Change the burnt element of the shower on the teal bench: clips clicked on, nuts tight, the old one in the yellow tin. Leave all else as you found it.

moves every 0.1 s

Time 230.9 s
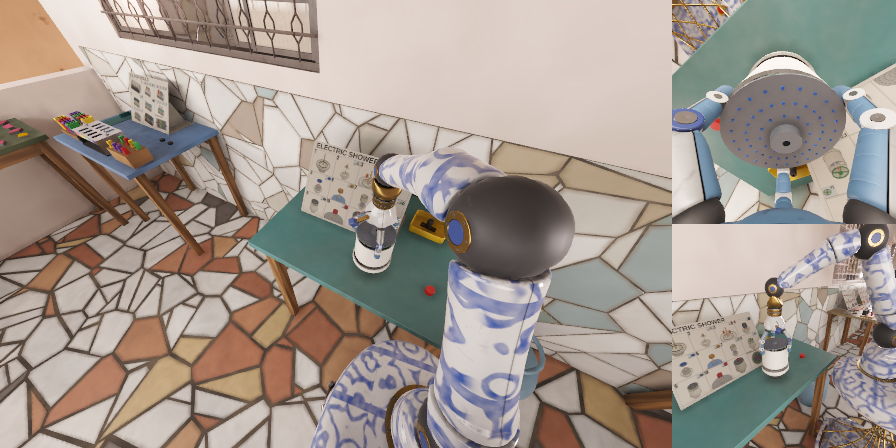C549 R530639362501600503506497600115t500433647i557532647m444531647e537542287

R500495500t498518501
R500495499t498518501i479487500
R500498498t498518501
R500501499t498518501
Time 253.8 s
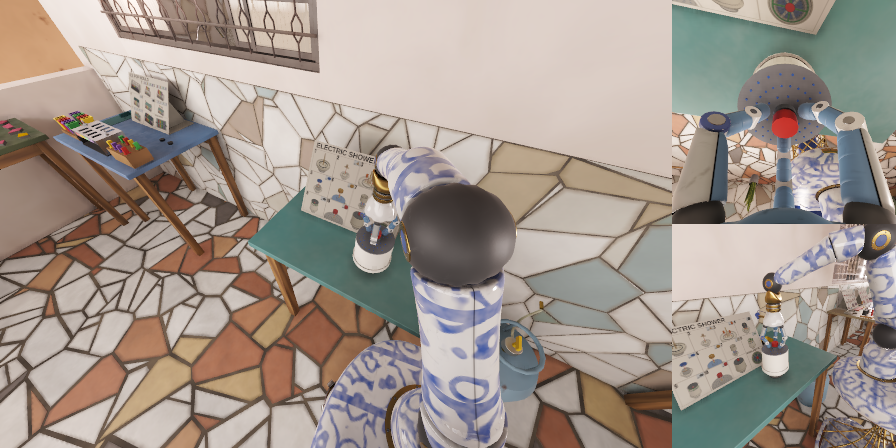C549 R529635362500600500573500431038t500473646i524514646m476514647e525543286

R500499500500446501500
R500499499500445501500
R500499499500445500500
R501500500500446500500
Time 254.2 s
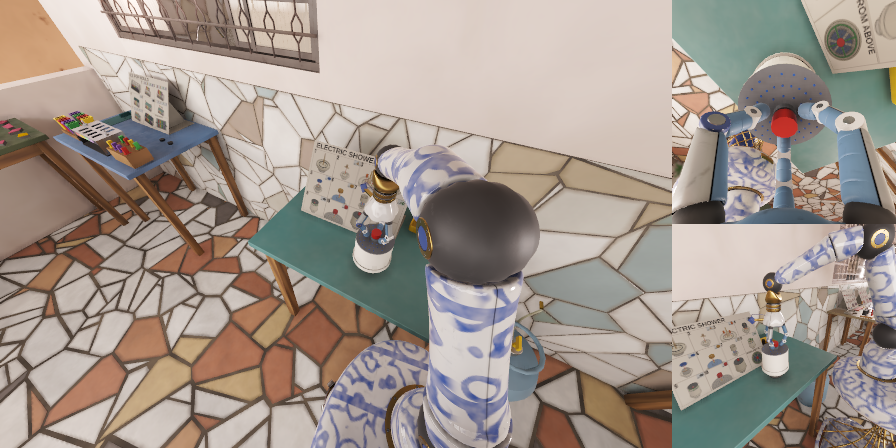C549 R529635362500600500600500505038t500473646i524514646m476514647e530542286

R501500500500446501500
R500500500500446501500
R500499500500446501500
R500499500500445500500
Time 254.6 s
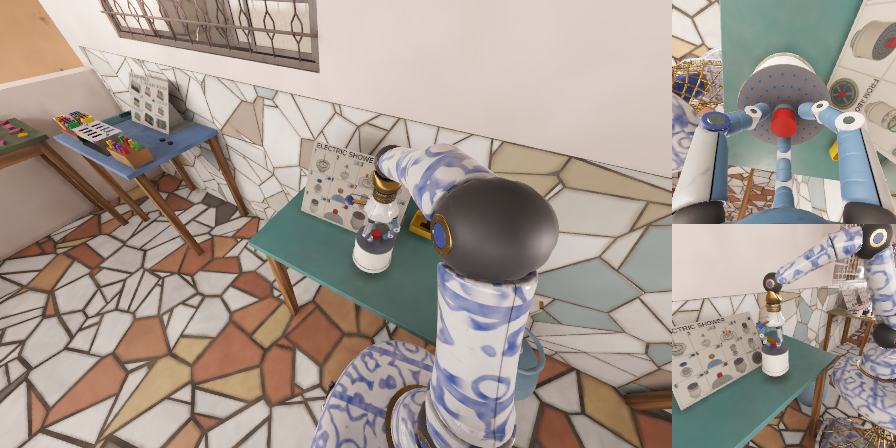C549 R529635362500600500565500576038t500473646i524514646m476514647e533542287

R501500500500446500500
R500500500500446501500
R500500500500445501500
R501499500500446500500
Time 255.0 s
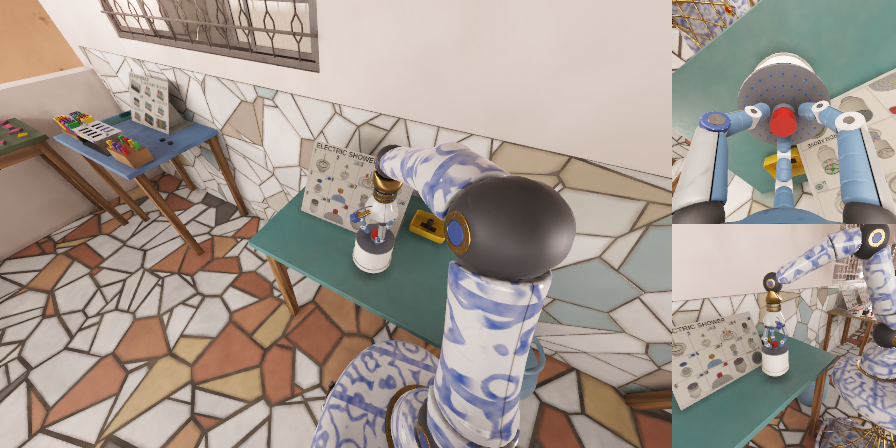C549 R529635362500600500490500599038t500473646i524514646m476514647e537541287

R500500500500446500500
R500500500500446500500
R500500500500446501500
R500499499500446501500
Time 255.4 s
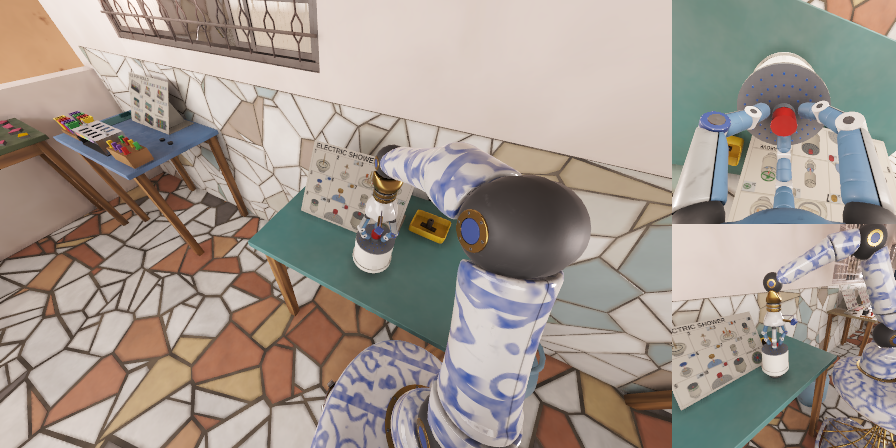C549 R530635362500600500421500561038t500473646i524514646m476514647e540541287

R501500500500446500500
R501500500500446500500
R500500500500445500500e503500500
R500499500500446500500
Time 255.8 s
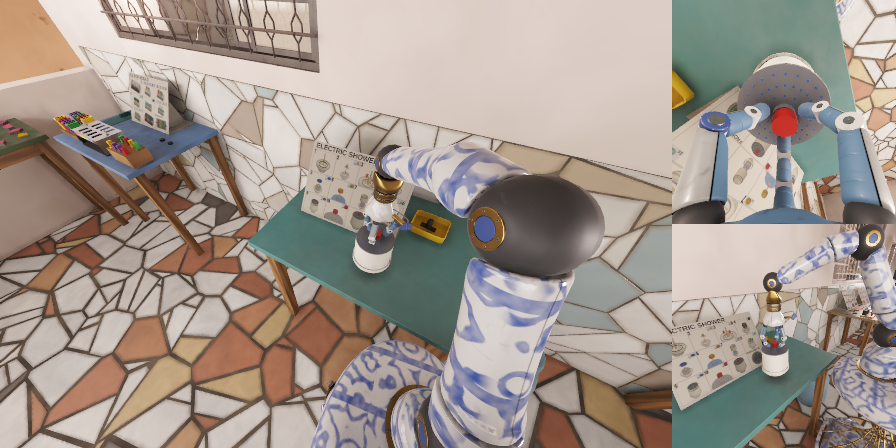C549 R530635362500600500401500484038t500473646i524514646m476514647e542542288

R500499500500446500500
R500500500500446501500
R500500499500449501500
R500499499501468500500
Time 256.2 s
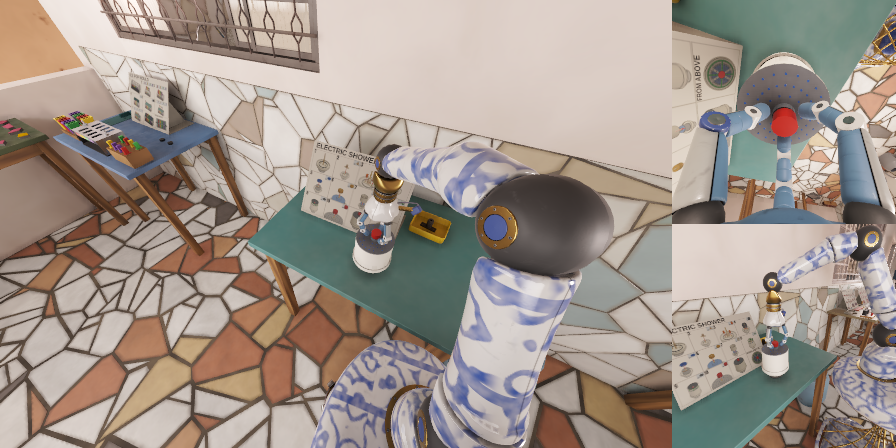C549 R530635362500600500441499419038t500473646i524514646m476514647e545542288

R501499500501488500500
R500500500
hold
hold
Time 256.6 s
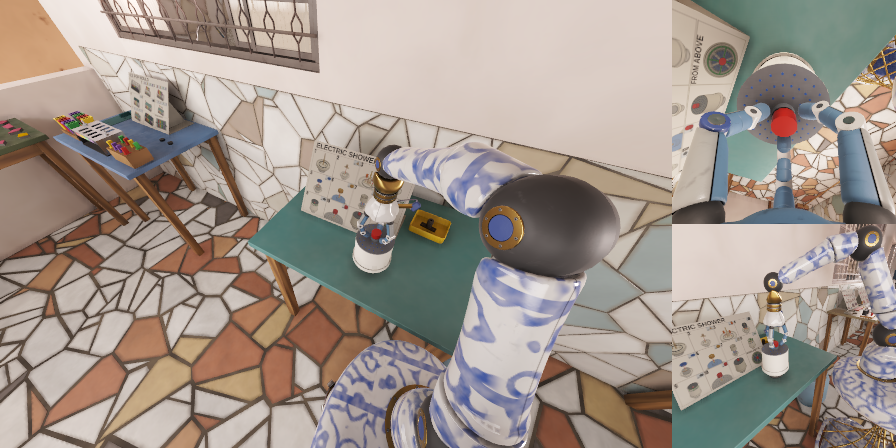C549 R530635362500600500450500413038t500473646i524514646m476514647e546542288

hold
Rt500505500i496498500m504498500
hold
Rt500505500m504498500
Rt500505500i496498500m504497500
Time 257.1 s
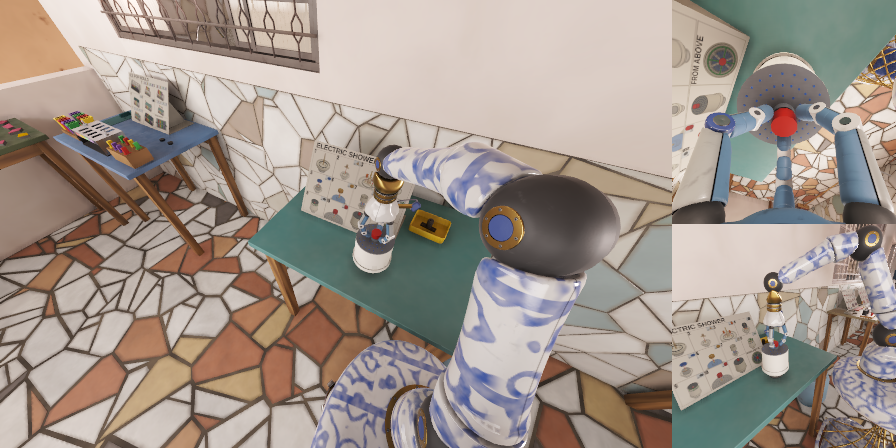C549 R530635362500600500450500413030t500478646i520512646m480512647e546542288

Rt500505500m504497500
Rt500499500i496498500m504497500
Ri499499500m500500499
Rt500508497i493496497m508495496
Rt500515494i486492492m516491491
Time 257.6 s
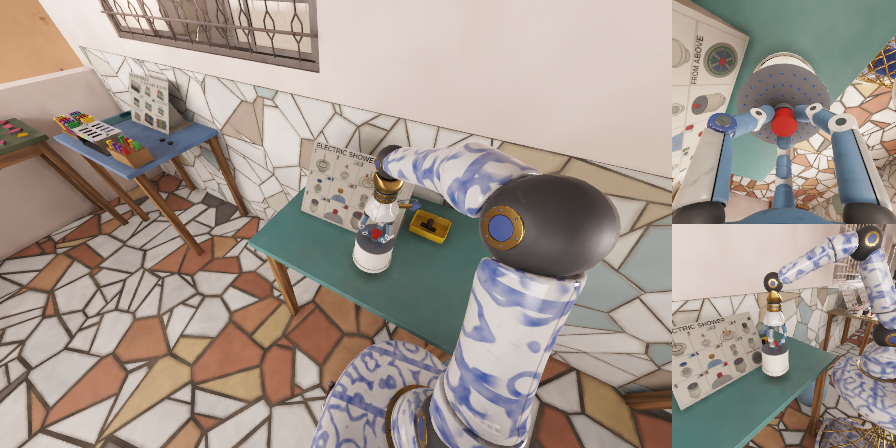C549 R530635362500600500450500413024t500480647i518510646m482510646e546542288

Rt500519492i480489488m521488488
R500499500500512500500t500517492
R500499500499534500500
R500499499499549500500
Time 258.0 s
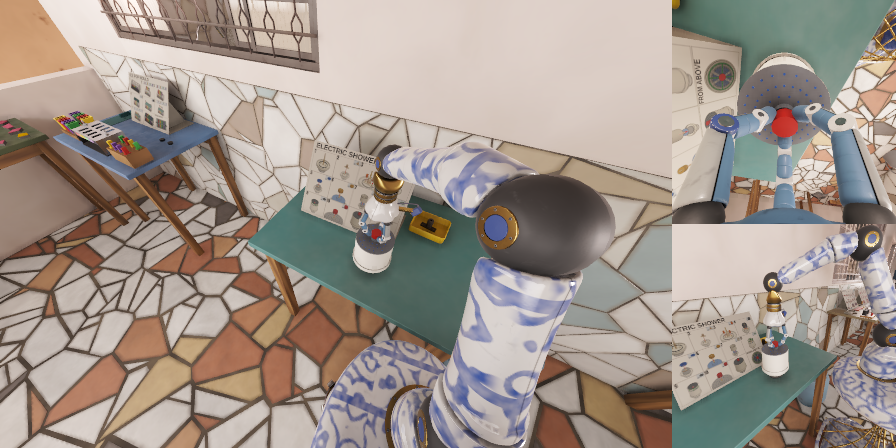C549 R530635362500600500425500434022t500481646i517509646m484511646e545542288

R500499499500553499500
R500499499500555499500
R499499500500554500500
R499499500500555500500i480492489m520487488
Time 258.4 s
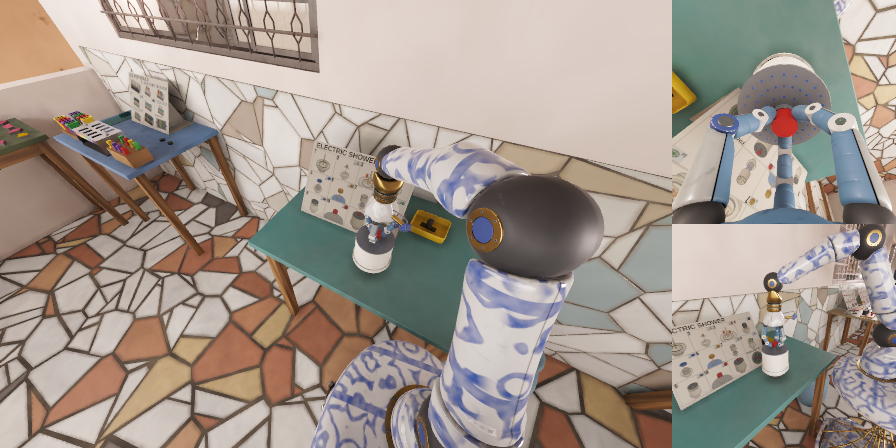C549 R530635362500600500400500509022t500481646i518509646m484511646e542541287

R500500500500555500500
R500500500500554500500
R500499500500554500500
R500500500499554500500
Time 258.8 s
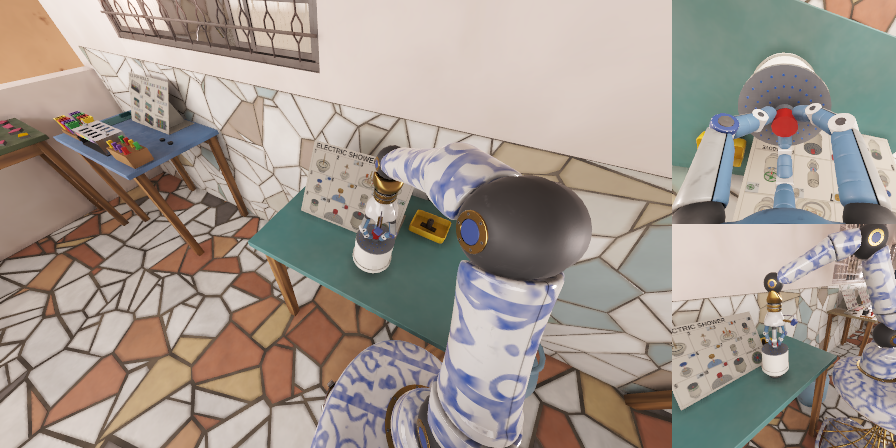C549 R530635361500600500438500578022t500481646i517509646m484511646e539541287

R500500501499555500500
R500500501500554500500i479493489m519486488
R500500500500555500500
R500500501500554500500
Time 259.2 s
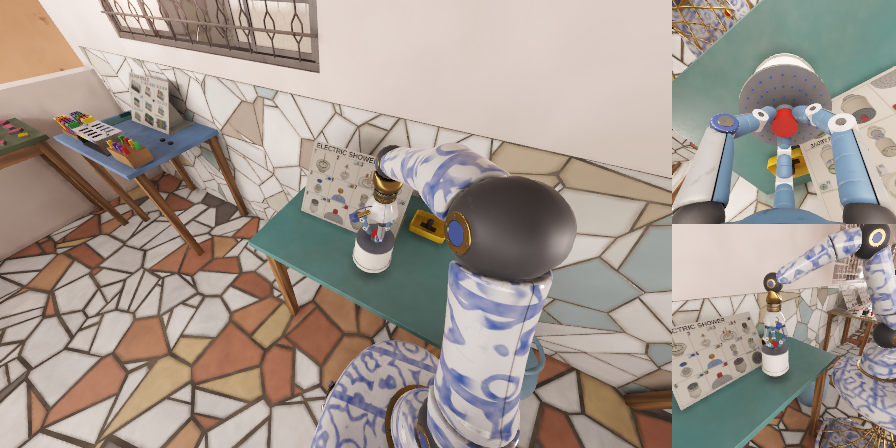C549 R530635361500600500514500599022t500481646i517509646m483510646e536541287

R501500501500555499500
R501500500500555499500
R501500500500554500500e489501498
R501500500500554500500
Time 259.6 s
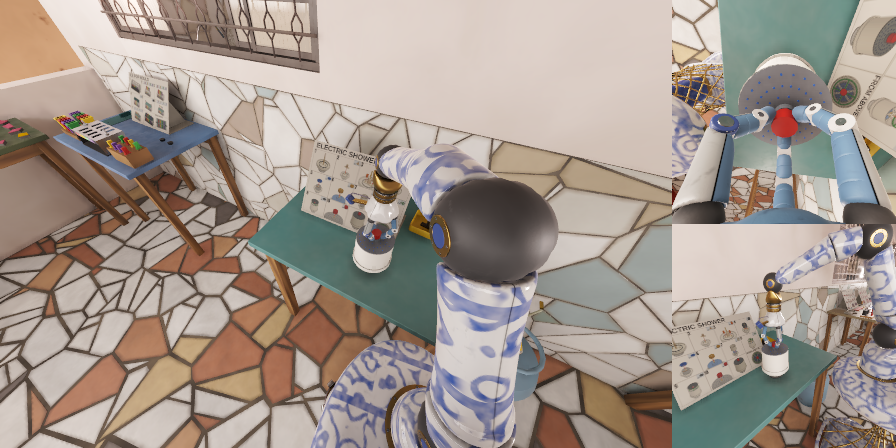C549 R530635362500600500581501558022t500481646i517509646m483510646e533542286

R501500500500554499500
R501500500500555499500
R501500500500554499500
R501500500500554500500i479494490m519487489
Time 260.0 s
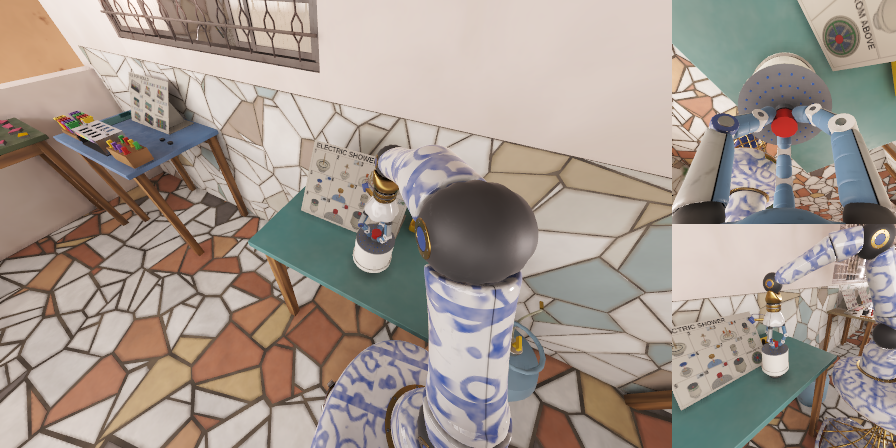C549 R530635362500600500598500480022t500481646i517509646m483510646e529542286

R501500499500553500500
R501500499500554499500
R501500499499555499500
R501500499500542499500
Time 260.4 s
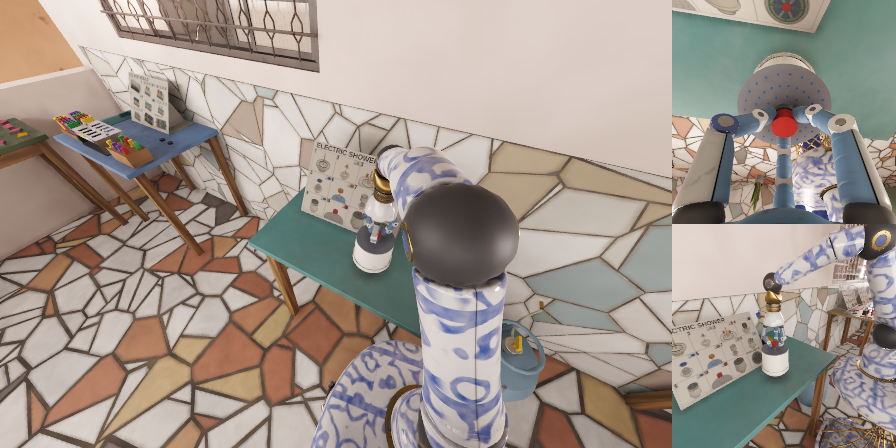C549 R530635362500600500556500417022t500481646i516510646m483510646e525543286

R500500499500521500500
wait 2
Rt500512495i485495493m516491492
Rt500504498i495498498m506497498
Rt500499500i501500500m499500500
Rt500499500i501501500m499500500
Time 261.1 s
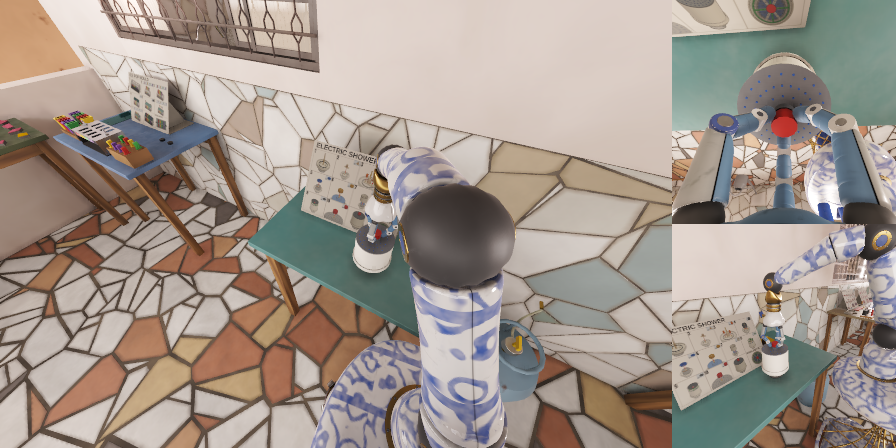C549 R530635362500600500547500411026t500479647i518510646m481510647e525543286

R500500499t500499500i501501500m498501500
Rt500498500i501502500m498501500
Rt500495500i504503500m496503500
Rt500494499i505503500
Rt500496500i503501501
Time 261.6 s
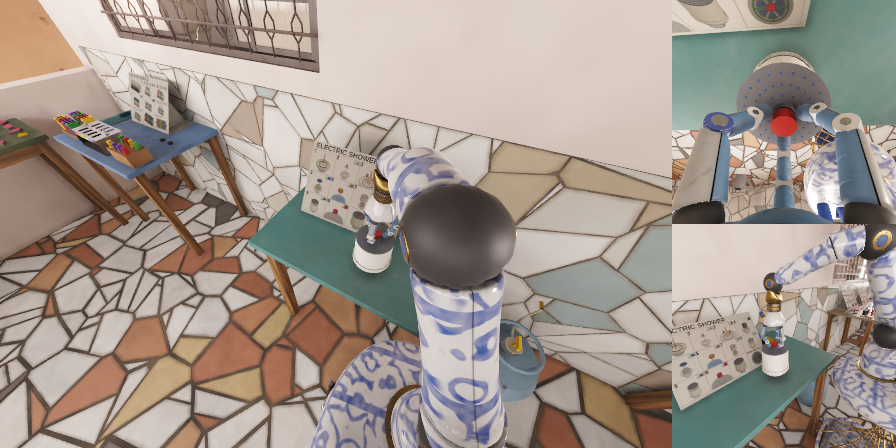C549 R530635362500600500547500412035t500474647i521513646m478513647e525543286

Ri502500500
Ri501500500
hold
R500500500500497500500
R500500500500478500500
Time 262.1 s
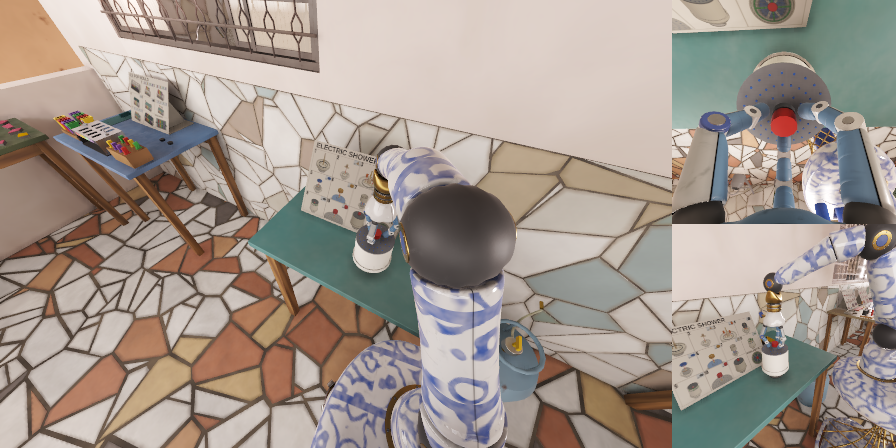C549 R530635362500600500552500415038t500472647i523513646m477513647e525543286

R500499500500457500500
R501499500500448500500
R501499500500446500500
R500500500500445501500
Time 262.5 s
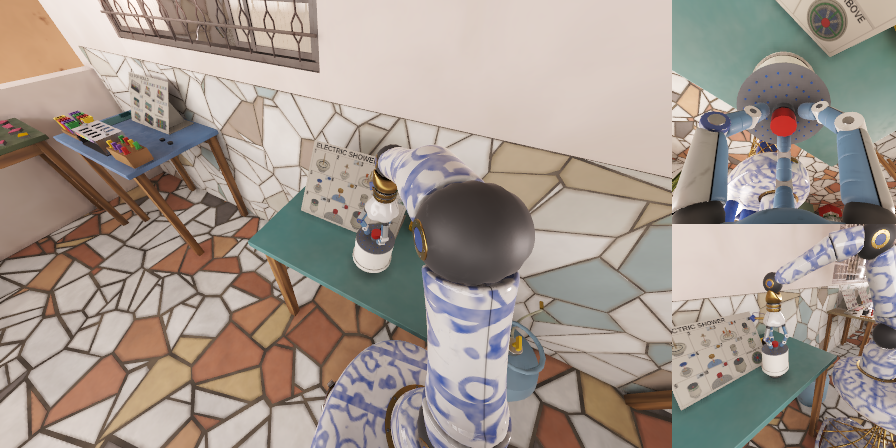C549 R530635362500600500597500475038t500472647i523513646m477513647e528542286

R500500500500445501500
R500500500500446501500
R500500500500446500500
R500500500500445500500
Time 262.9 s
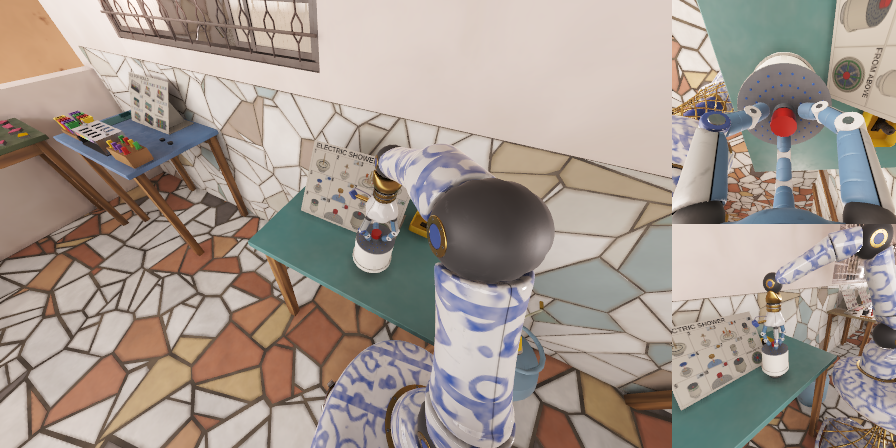C549 R530635362501600500585500553038t500472647i523513646m477513647e532542286

R500499500500446501500
R500499500500445501500
R500500500500445501500
R500500500500445500500
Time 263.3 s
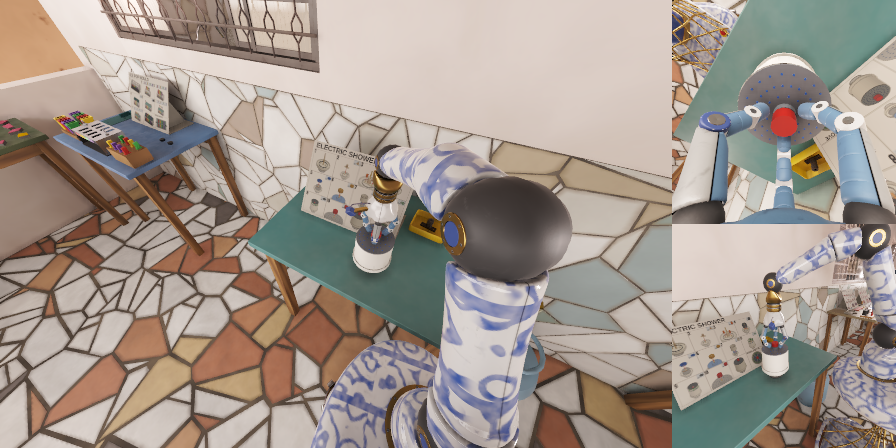C549 R530635362500600500520500598038t500472647i523513646m477513647e535541287

R501500500500446500500
R500500500500446501500
R500500500500446501500
R500500500500445500500
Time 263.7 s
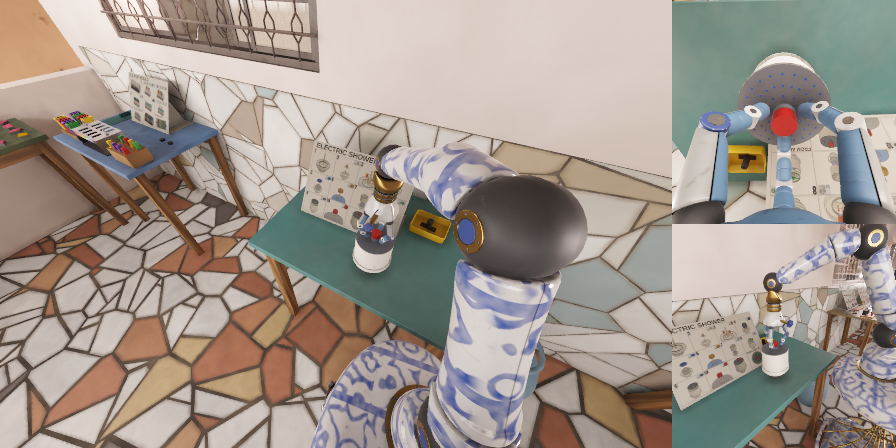C549 R530635362500600500443500582038t500472647i523513646m477513647e539541287

R500499499500445500500e503500500
R500499500500445500500
R500500500500446500500
R501500500500447500500
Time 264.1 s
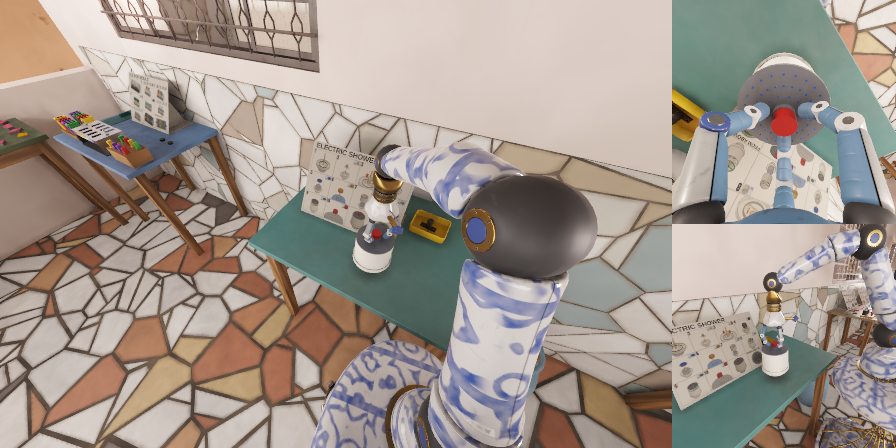C549 R530635362500600500401500515038t500472647i523513646m477513647e541541287

R500500500500447501500
R500500500500446501500
R500500500500445500500
R500499500501445500500
